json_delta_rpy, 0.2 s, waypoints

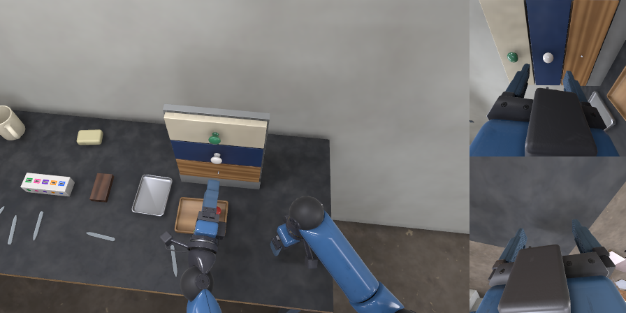R 449 -101 72, 0 0 -100, 0 -100 0, 94. L 617 61 211, 87 -50 0, 9 15 -98, 70. Camera 257 155 1039, 45 -20 -87, -40 -92 0

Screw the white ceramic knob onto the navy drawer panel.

{"done": true}
